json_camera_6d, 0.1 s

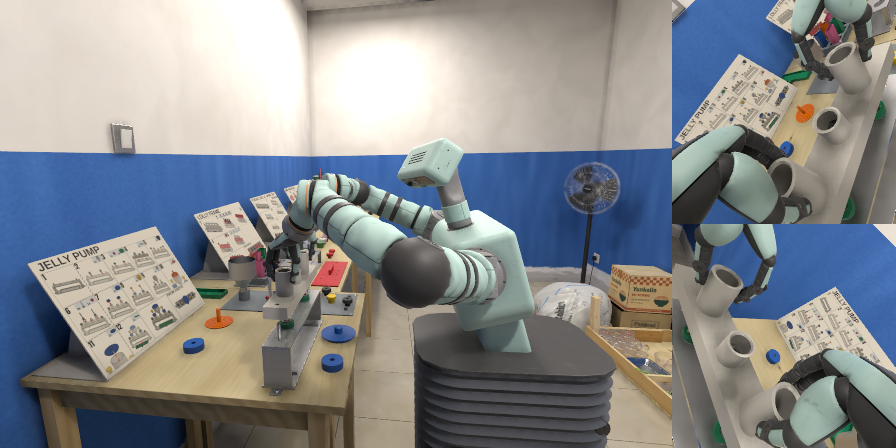R -91 88 932, 2 98 19, -96 7 -27, 31, tips 13 18 104, 18 61 105, 3 61 105. L -114 116 781, 2 98 18, 84 8 -54, 31, tips 13 -17 104, 17 -61 105, 4 -61 105. Base. Camera 467, -2 -98 -18
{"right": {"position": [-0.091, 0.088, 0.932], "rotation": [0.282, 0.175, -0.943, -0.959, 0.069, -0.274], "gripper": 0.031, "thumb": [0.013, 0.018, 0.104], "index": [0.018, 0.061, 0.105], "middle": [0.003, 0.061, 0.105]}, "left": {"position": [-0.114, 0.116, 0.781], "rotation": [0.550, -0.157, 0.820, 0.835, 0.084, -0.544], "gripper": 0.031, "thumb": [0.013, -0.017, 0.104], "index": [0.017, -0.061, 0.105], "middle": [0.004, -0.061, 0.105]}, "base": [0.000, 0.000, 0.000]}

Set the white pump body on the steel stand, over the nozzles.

{"right": {"position": [-0.090, 0.090, 0.934], "rotation": [0.282, 0.175, -0.943, -0.959, 0.069, -0.274], "gripper": 0.016, "thumb": [0.015, 0.046, 0.094], "index": [0.017, 0.041, 0.099], "middle": [0.003, 0.048, 0.101]}, "left": {"position": [-0.113, 0.119, 0.782], "rotation": [0.553, -0.162, 0.817, 0.833, 0.084, -0.547], "gripper": 0.016, "thumb": [0.015, -0.046, 0.094], "index": [0.017, -0.042, 0.099], "middle": [0.004, -0.050, 0.102]}, "base": [0.000, 0.000, 0.000]}
